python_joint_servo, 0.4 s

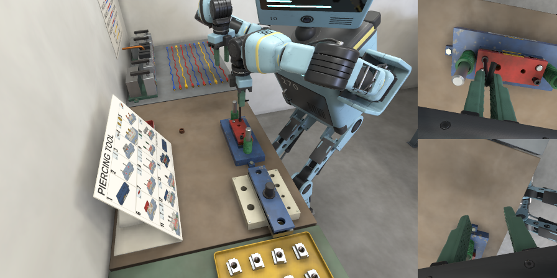R joints 154 66 -84 136 -55 104 -24, 315 -267 217, 1 0 -100, -99 -16 -1, 44. L joints 151 9 -98 104 -62 80 67, 388 -34 156, -1 0 -100, 41 91 -1, 9. Torso joints 334. Camera 885 596 681, -36 -66 -66, -85 53 -7
right.servo_j([2.688, 1.154, -1.468, 2.370, -0.968, 1.810, -0.426])
right.gripper.move(0.044)
left.servo_j([2.636, 0.150, -1.716, 1.821, -1.088, 1.394, 1.166])
left.gripper.move(0.009)
torso.move(0.334)

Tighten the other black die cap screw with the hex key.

left.servo_j([2.637, 0.135, -1.714, 1.812, -1.088, 1.391, 1.176])
left.gripper.move(0.010)
